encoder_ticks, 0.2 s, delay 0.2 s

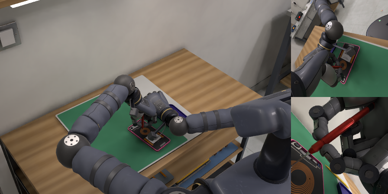R joints 67 15 -91 88 -21 -66 81, 681 36 835, 77 -5 -64, 62 31 72, 0, tips 35 65 102, 21 42 64, 5 40 64, -10 38 59, -22 38 55. L joints 88 35 -89 85 106 -71 -53, 556 109 844, 10 18 -98, 15 97 20, 0, tips 18 -36 107, 18 -57 108, 6 -45 63, -11 -43 56, -22 -42 51. Torso joints 562. Base. Camera -283 470 1796, 69 -31 -66, -39 -92 2
2815,2218,1009,3044,1813,1302,2974,0,35,65,102,21,42,64,5,40,64,-10,38,59,-22,38,55,3054,2444,1039,3015,3259,1239,1439,0,18,-36,107,18,-57,108,6,-45,63,-11,-43,56,-22,-42,51,562,0,0,2048

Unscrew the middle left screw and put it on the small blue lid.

2815,2218,1009,3044,1813,1302,2974,0,34,65,102,21,42,65,5,40,64,-10,38,59,-22,37,55,3054,2444,1039,3014,3258,1241,1444,0,18,-44,103,19,-51,105,6,-45,63,-11,-43,55,-21,-42,51,562,0,0,2048
